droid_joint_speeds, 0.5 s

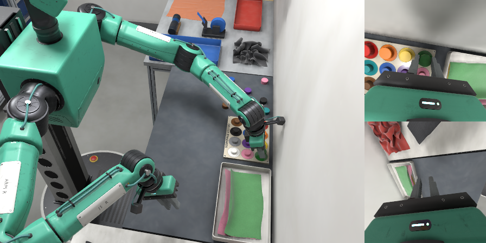R joints 71 75 -74 130 64 -77 -34, 511 -339 151, 42 1 -91, -91 -1 -42, 20. L joints 71 4 -73 55 51 -78 49, 789 0 42, 34 0 -94, 0 -100 0, 31. Torso joints 606. Base. Camera 637 -817 1092, -13 65 -75, 98 19 0

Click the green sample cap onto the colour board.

[0.00, 0.00, 0.00, 0.00, 0.00, 0.00, 0.00, 0.82, 0.00, 0.00, 0.00, 0.00, 0.00, 0.00, 0.00, 0.77, 0.000, 0.000, 0.000, 0.000]
